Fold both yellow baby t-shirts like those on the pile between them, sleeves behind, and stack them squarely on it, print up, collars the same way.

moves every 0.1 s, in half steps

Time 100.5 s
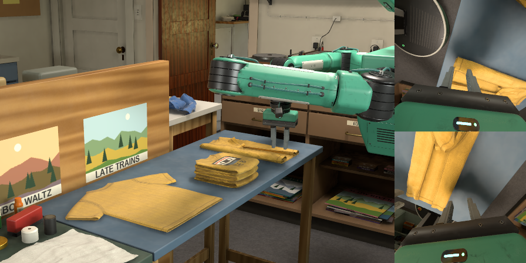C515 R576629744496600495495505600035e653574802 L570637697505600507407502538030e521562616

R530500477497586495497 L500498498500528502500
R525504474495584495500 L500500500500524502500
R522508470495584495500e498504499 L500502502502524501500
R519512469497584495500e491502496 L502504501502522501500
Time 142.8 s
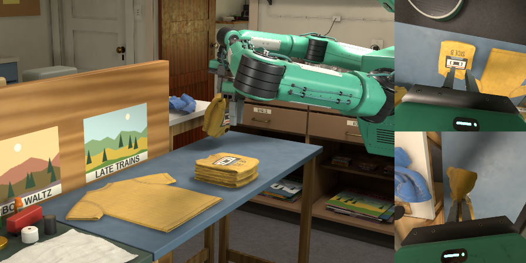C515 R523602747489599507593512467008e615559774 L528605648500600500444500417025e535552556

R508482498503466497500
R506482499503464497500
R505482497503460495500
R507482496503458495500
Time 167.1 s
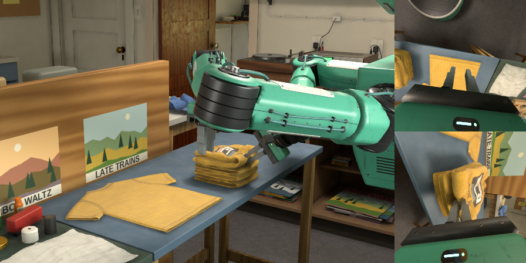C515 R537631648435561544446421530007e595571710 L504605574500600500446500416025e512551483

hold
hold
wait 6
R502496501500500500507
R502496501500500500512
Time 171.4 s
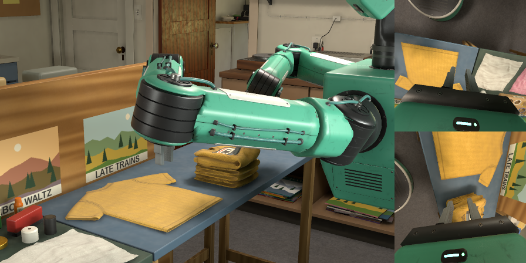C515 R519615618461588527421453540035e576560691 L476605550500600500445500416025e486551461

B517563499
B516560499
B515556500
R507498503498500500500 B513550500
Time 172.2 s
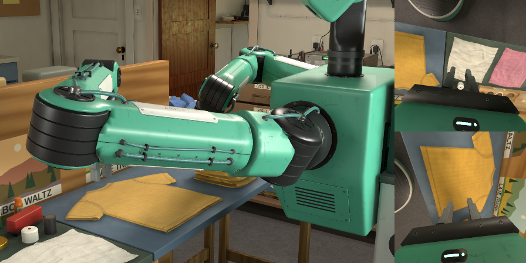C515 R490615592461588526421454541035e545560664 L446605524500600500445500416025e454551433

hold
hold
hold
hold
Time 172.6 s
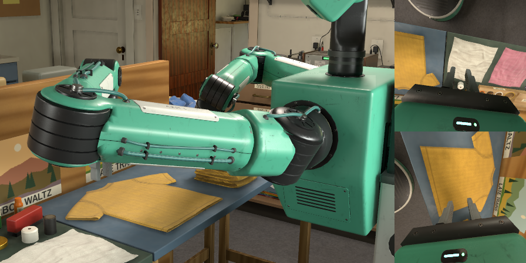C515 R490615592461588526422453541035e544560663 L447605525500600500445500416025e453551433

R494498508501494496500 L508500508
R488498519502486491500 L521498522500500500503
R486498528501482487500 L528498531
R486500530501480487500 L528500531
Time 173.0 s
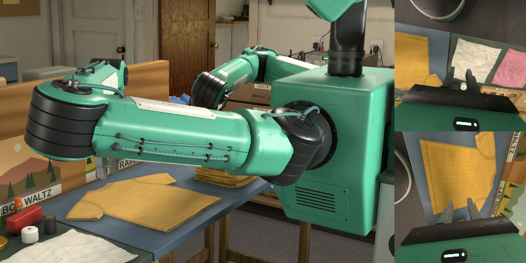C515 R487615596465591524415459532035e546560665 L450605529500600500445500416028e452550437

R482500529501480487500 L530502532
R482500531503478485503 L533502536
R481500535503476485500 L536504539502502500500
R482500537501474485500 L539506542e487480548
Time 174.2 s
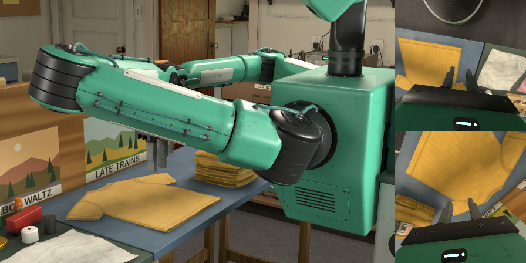C515 R474617621486599509405489472038e555562671 L475611560500600500445500417028e443541474

R488508546500466490500 L554520565e497500593
R491512549500464490500 L557522569e503502600
R494514553497464488500 L559526570500502500500e510502604
R496516552497464488500 L562530574
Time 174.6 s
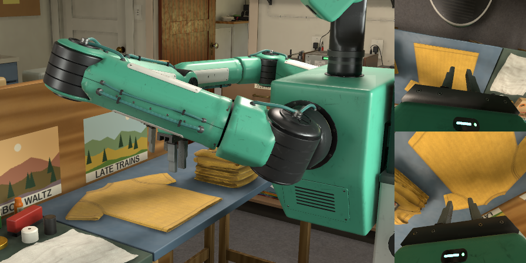C515 R472620633493600505415496447038e557564673 L487617576499600499444499417028e444540495

R495520550498466490500 L562534574500500500500
R495520548496468493500 L559536570
R496522546497470495500 L554536565498500500500
R499522541497472495500 L551534562e531518589
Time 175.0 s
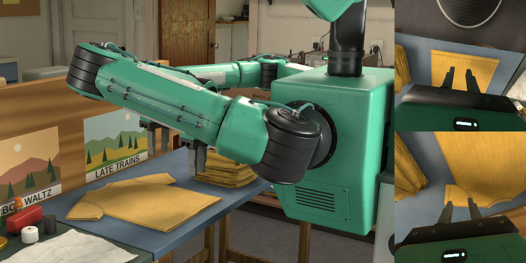C515 R471626643498600501430499429038e559568674 L499625592499600497444497417028e448544518

R500522535499476496500 L546534555500500502500
R499522529500482498500 L539534546500500502500
R498524519500486498500 L533532537
R499524515500490498500 L526528533
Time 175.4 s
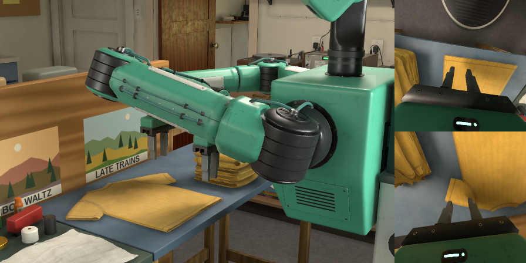C515 R470631650500600500440500420038e559571674 L507633602498600497444496417028e455548533

R500522510500494500500 L522526526500500500500
R500522508500496500500 L519524522
R501524506502496500500 L517524519
R501526504502496500500 L514524515500500500500
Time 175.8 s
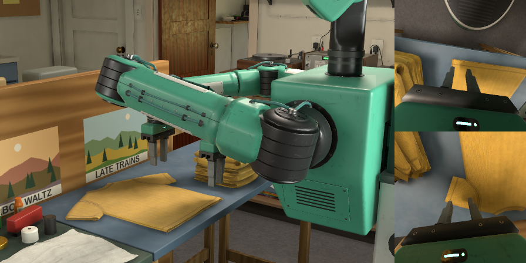C515 R471637652500600500443500418038e560574674 L511638607498600496444496417028e458553540

R500524502500496502500 L511520512
R500522502 L509518510500500502500e512508518
R500520500 L508516506
R500516500 L505514505
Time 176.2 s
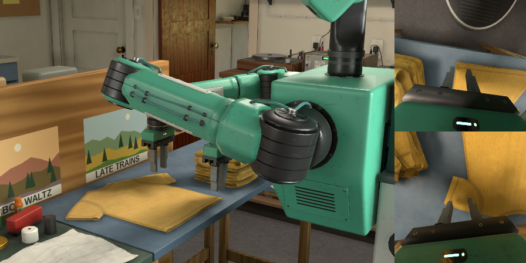C515 R470642653500600500444500417038e560576674 L513642610497600496444495417028e461555544

R500508498 L502508501
hold
R501498498 L501498498500500500500
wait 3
R499496496 L499498496
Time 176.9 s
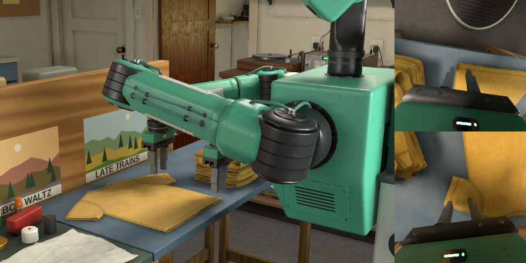C515 R470643653500600500444500417038e560577674 L513644610497600496444495417028e461556545

R499496494 L497498495
hold
hold
hold
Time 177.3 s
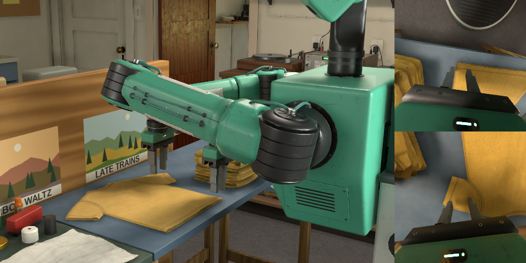C515 R470643652500600500444500417038e560577674 L512644610497600496444495417028e461556545

R503504503 L501504498
R506510507e500502500 L501510498
R510514510e502504501 L500512498
R510514510e502508501 L500514498
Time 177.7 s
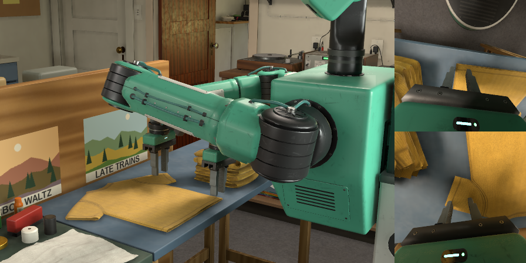C515 R471645654500600500444500417038e561577675 L512646610497600496444495417028e461557545

R510514510500500498500e502506501 L501514498
R508512508e500506500 L501512496
hold
R502498500
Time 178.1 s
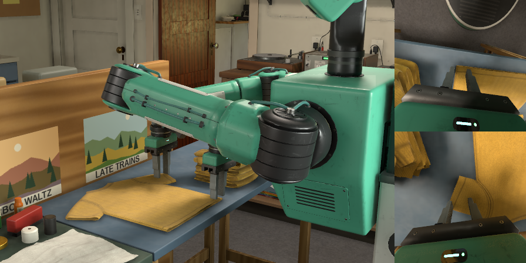C515 R473648656501600500444500417038e562578675 L512648610497600496444495417028e461558545

L501500498
hold
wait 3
R500502498 L500500498
R500504498 L500504498
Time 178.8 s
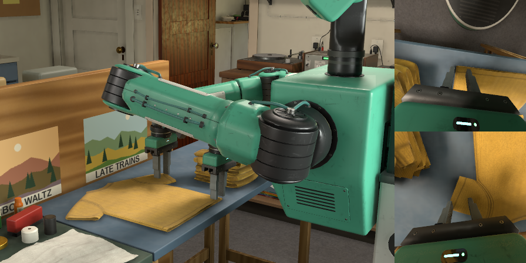C515 R473648656501600500444500417038e562578675 L512648610497600496444495417028e461559545

R501506498 L501506498
R501504498 L501504498
R501504498 L500502498
R501504498 L500502498
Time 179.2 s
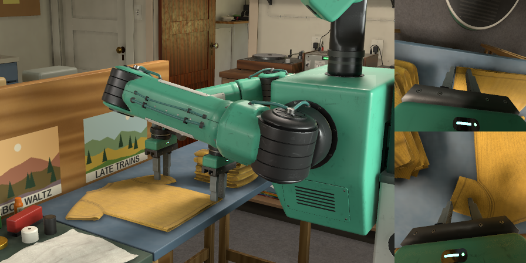C515 R473649656500600500444500417038e562579675 L512650610497600496444495417028e461559546

R501504498 L500504498
R499504496500500500495 L500504498
R499504494 L500506498
R498504492500500500493
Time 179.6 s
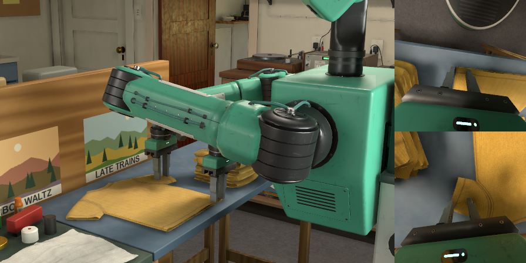C515 R473650656500600500444500417033e561579675 L512650610497600496444495417028e461560546

R498504492 L500504498
R498504492500500500497 L499504496500500500497
R496504493 L499504494
R497504495500498500496 L496504493500500500495
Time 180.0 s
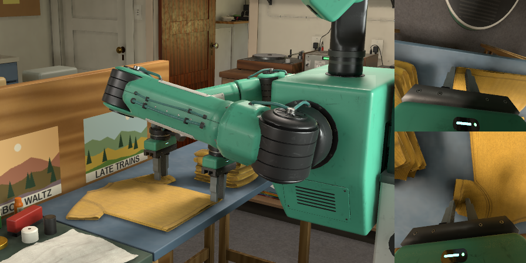C515 R472650655500600500444500417026e561579675 L512650609497600495444494417025e461560546

R499504494 L496502493
R499504494500500500495 L496504493502500500497
R498504492 L496504493
R498504492500500500496 L496502493500500500495
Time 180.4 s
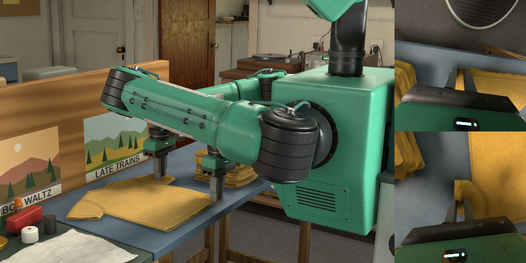C515 R472650654500600500444500417017e560579674 L512650609497600496444495417017e460560544

R498504492 L496504493
R498504492500500500496 L497504495500500500497
R496504493 L496502493
R496504493500500500497 L497504495500500500497
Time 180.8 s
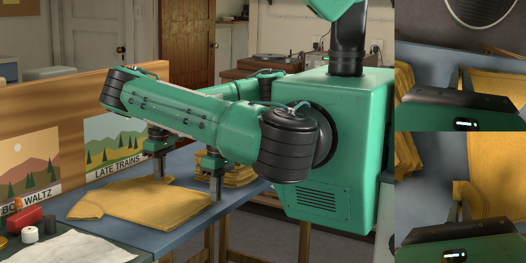C515 R471650653500600500444500417009e559579674 L511650607497600496444495417009e460560544

R498504492 L497504495
R499504494 L497504495
R499504494
hold
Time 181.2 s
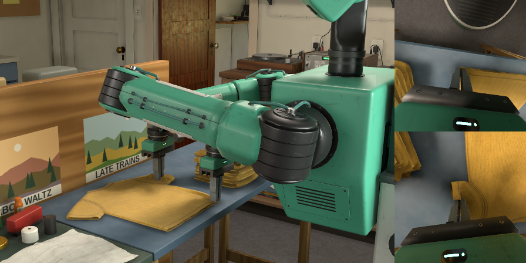C515 R470650653500600500444500417005e559579674 L511650607497600495444495417004e459560543

L499502496
hold
L499504496
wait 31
L499506496
L499504496
hold
hold
hold
hold
hold
hold
hold
hold
hold
hold
hold
hold
hold
hold
hold
R499498496501500498500 L499502496504500499500
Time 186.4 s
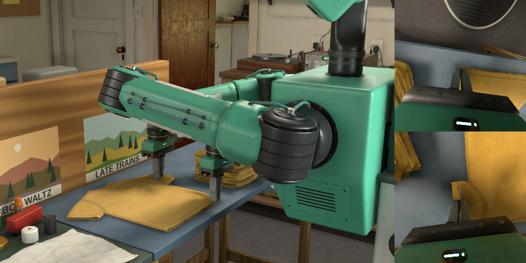C515 R470649653500600501444501417005e559579674 L511650607497600496444495417004e459560543

R499490496503498497500 L499498496507500496500
R499482494507498494500 L499496494509500494500
R498476492509500494500 L499494494509500494500
R495472487509500494500 L499490494509500494495
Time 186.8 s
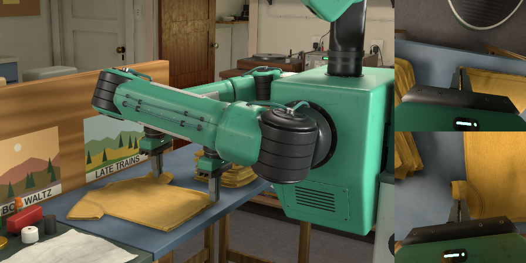C515 R470646651504600505445507417005e556577672 L510649606501600502444502417003e456560539

R492470485511500493500 L499488494510500491500
R490472482513500493500 L496488493512500491500
R486472476513500493500 L496488491512500491500
R483472471513500493500 L493488489512500491500
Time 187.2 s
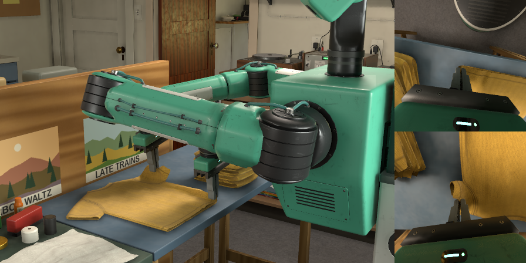C515 R467640647510599514445517418005e550572668 L509647605507599511445513418002e452561533

R480474468512500491500 L493490487514502491500
R477476464512500491500 L492490485514502491500
R476478460512500491500 L490490484514500491500
R476482456514500491500 L490490484514500491500e476504448
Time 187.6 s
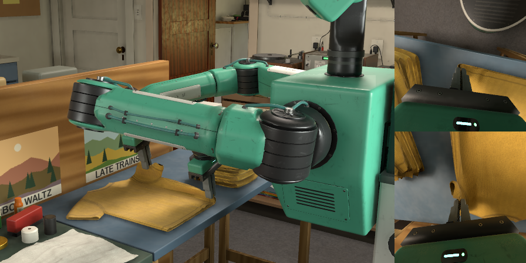C515 R462636641515596522447527420005e540569660 L507645602513597520445524420002e447563523

R473486455514500491500 L490490484514500491500
R473490455515500492500 L490492484514500491500
R474496457515500492500 L492494483514500489500
R474502459514500491500 L492496483514500489500
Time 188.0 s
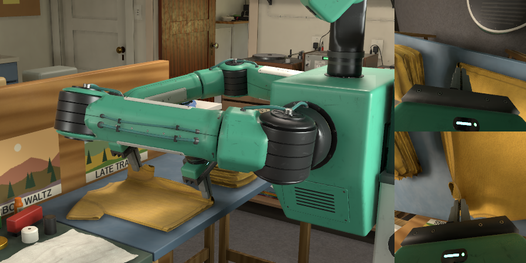C515 R455634630523591533449540424005e529568648 L505643599522592531448538423002e442565512

R476506460512500491500 L491498486514500491500
R479510464513498493500 L493500487514500491500
R482514467513498493500 L495500489514500491500
R483516471513500493500 L496502491514500491500
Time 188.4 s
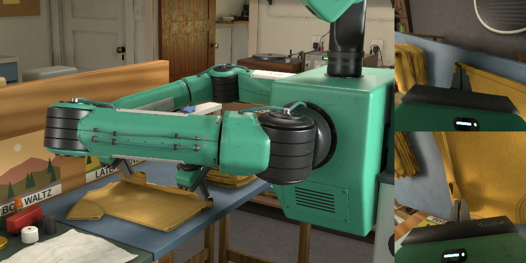C515 R451637623528587541452549427005e520570635 L503644596527588540451548428002e439570501

R486518476513500493500 L496504491512500491500
R490520482511500493500 L498506492512500491500
R493520487509500494500 L499504496511500493500
R496520491509500494500 L500504498509500494500
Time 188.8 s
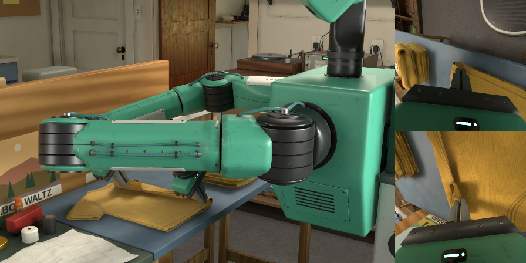C515 R448641619533582548455558432004e515574625 L502645594532582548454558432002e438575493

R498520492509500496500 L500504498509500494500
R501518494509500496500 L502506500509500494500
R501512498507500496500 L502506500507500496500e499508488
R502508501 L502502501503500497500e499500494
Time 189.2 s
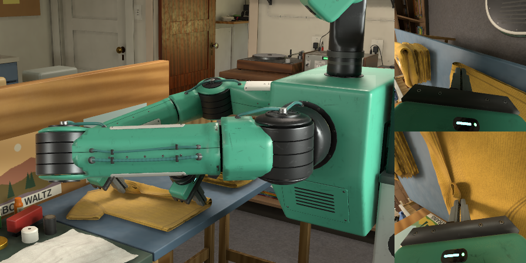C515 R447645618536577553457564436004e512577618 L502646594536577553457564436002e438578489

Le500502498
L504498501500500500500
L504498499
hold
hold
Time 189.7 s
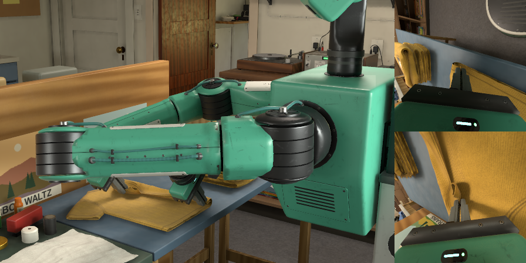C515 R447646618536577553457564436004e512578618 L502646594536577553457564437002e438578489

hold
R504498501 L504500501
R507498503 L505500503
R505498503
hold
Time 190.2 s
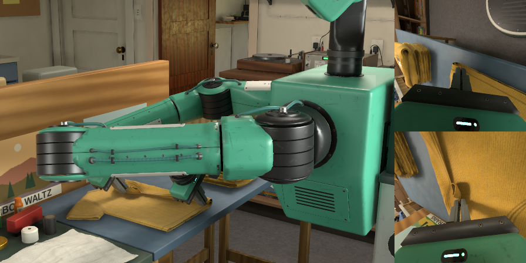C515 R448646618536577553457564436004e513578618 L502647594536577553457564436002e438579489

hold
hold
hold
R502494500493500504509 L502496500493500506510
R502492500486500509512 L501494498486500509513
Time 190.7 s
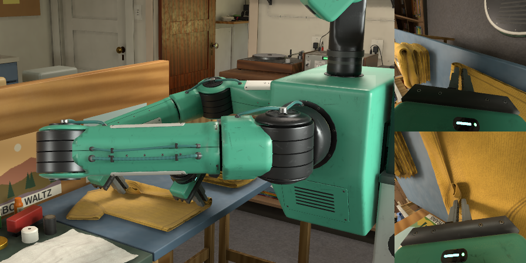C515 R447645618534579550456561434016e513577619 L502646594534579551455561434015e438578490

R502492501482500512500 L501492498482500512500
R502494500480500513507 L501494496483500514505
R499496496480500513500 L499496496481500515500
R499498496478500513508 L499498496479498515506
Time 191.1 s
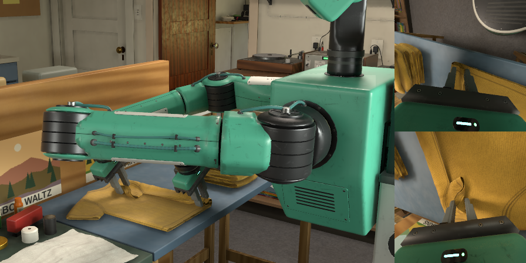C515 R447645618527588540452548427023e516575628 L502645593527587540451549428020e439571498

R501500496475500516500 L499500496477498516500
R501500496473500518508 L499500496475500518505e515460556
R499500494473500518500 L499500496473500518500
R497500495473500518504 L499500494473500518500
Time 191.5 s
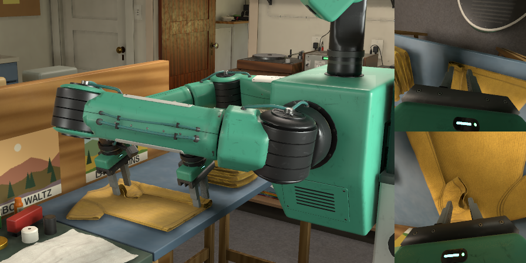C515 R446645617515596523447527420039e522575639 L501645593516596523446528420031e442563509

R496502493475502516500 L499500494477500516500
R498502490478502513500 L499500494481500515500
R495500489486500509500 L496500493486500511500
R495500487491500506500 L499500494491500506503
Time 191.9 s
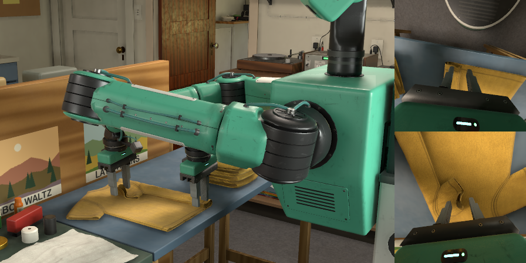C515 R445645615505600506444508417043e527578646 L500646591505600508444510417031e445558518

R494500485495500503500 L499500494495500503500
R494502483495500503500 L499498494495500503500
R494500481497500503500 L499498496495500505500
R495500479497500503500 L499498496495500505500
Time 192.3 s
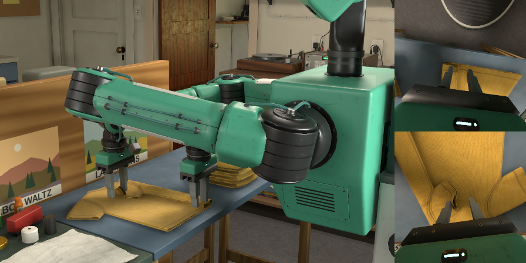C515 R443646611503600503444504417043e527579645 L500646591502600504444505417034e446557520

R495500477497500503500 L499496496497500503500
R493500477497500503500 L499496496497500503500
R493500477 L497498495497500503500
R493498477499500502500 L497498495
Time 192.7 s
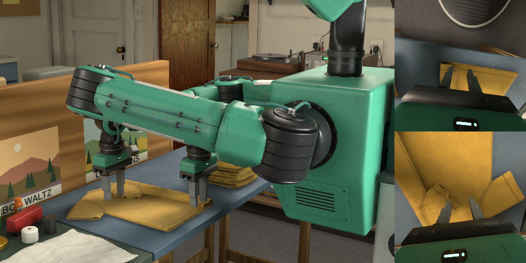C515 R442646606501600501444502417043e525580643 L499645590501600501444501417034e447556521

R490498476 L499496494498500500500
R490498474498500500500 L498496492
R490498476 L496496493
R489498478 L495496489
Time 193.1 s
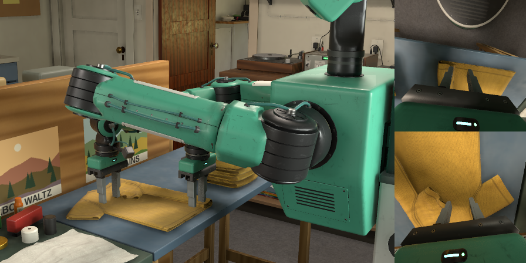C515 R439646601501600500444500417043e523580639 L498645588501600501444501417034e447556520

R487494478 L492492485
R485488479 L487488480e492488475
R484484477 L484482475502500500500
R484482477500500502497 L483480469502500500497
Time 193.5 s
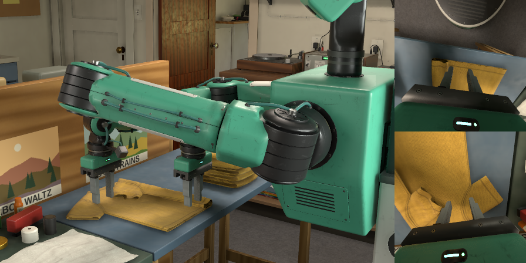C515 R435644596501600500444500417043e519580634 L495642583501600502444502417034e445553515

R484482475 L480482468502500500500
R484484477 L478484466
R484490477 L478488466501500498500
R485494479 L480492468
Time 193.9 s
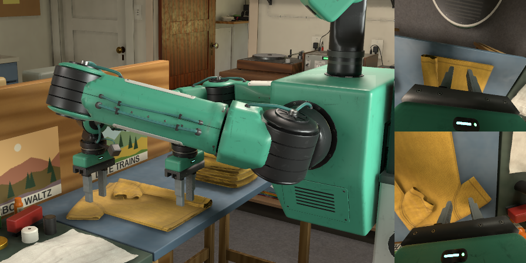C515 R431642591500600500444500417040e516578628 L490639576502600503444504417031e442552504

R485496479 L480496468
R485496481 L481500470500500500500e492498459
R488498482 L479504470502500500500e494500458
R487500480 L480506468
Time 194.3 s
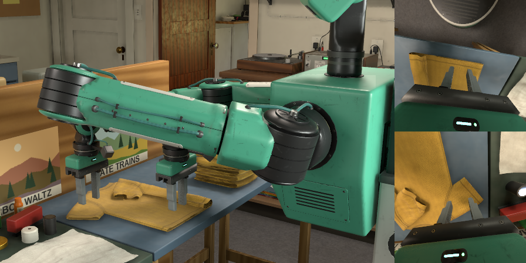C515 R427642587501600500444500417040e514578621 L485640569503600504444505417031e440552494

R485502481 L478508466
R485502481500500500497 L478510468
R488502482 L480514468500500500500
R490504484 L481514470
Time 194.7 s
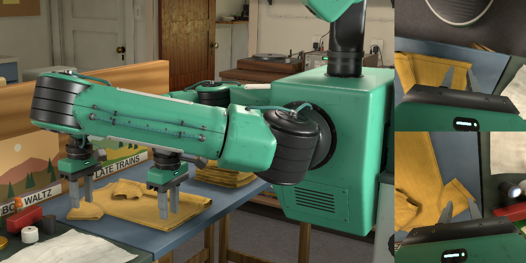C515 R424642583501600500444500417037e511579614 L481642562503600504444505417031e439554485

R494502491 L487508480
hold
hold
hold
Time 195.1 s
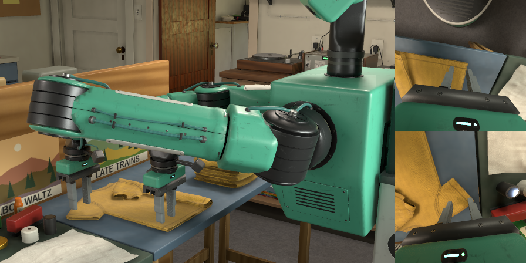C515 R423643582501600500444500417037e511580611 L479644560503600504444505417031e439555481

R502502500 L501504498
R502508500 L501510496
R504514499500500502500 L501512498
R504514501 L501514498
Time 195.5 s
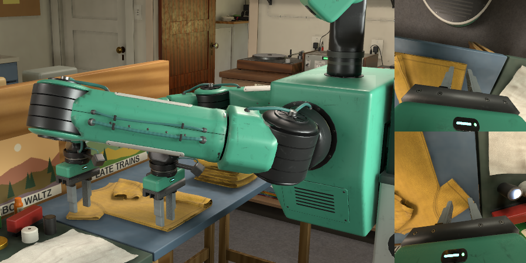C515 R423646582500600500444500417037e511581611 L479646559503600504444505417031e439556481

R503512503 L501514498
R502510501 L501512498
R504506499
hold
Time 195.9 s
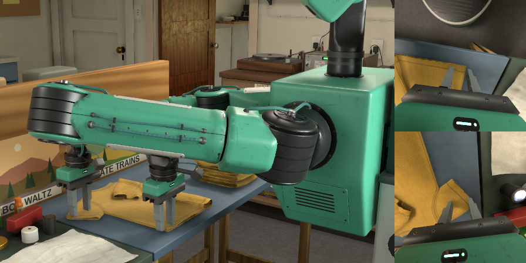C515 R423648582500600500444500417037e511582611 L479648559503600504444505417031e439558481

L502498500
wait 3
R502498501
R502500501 L502502500
R504504499 L502504501
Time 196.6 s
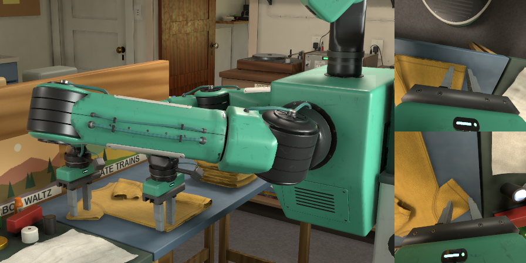C515 R423648582500600500444500417037e511582611 L479649559503600504444505417031e439558481

R504504499 L502504501
R502504501 L502502501
R502502501 L502502500
R504504499 L502504500
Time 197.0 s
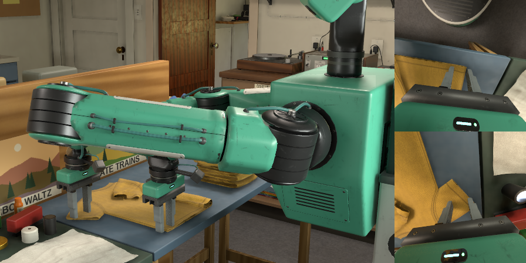C515 R423649582500600500444500417037e511583611 L479650559503600504444505417031e439558481

R504504499 L502504501
R504504501498498500496 L502504501
R505504505 L502504501
R506504507500500500495 L502506500
